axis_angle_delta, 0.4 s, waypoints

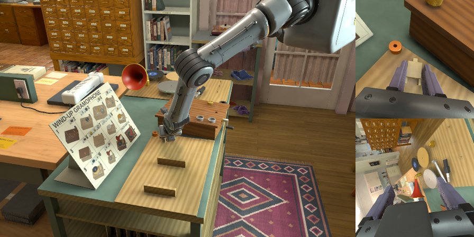R 505 -258 345, 88 -2 -47, -47 -7 -88, 94. L 477 337 29, 58 -40 -71, -57 -82 0, 34. Base. Camera -389 1195 798, 60 -64 -49, -73 -68 -1

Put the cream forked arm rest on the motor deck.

left position: 0.0 0.0 0.7; rotation: 0.28 -0.01 -0.96 0.7; gripper: 0.0
base: -0.1 0.0 0.0
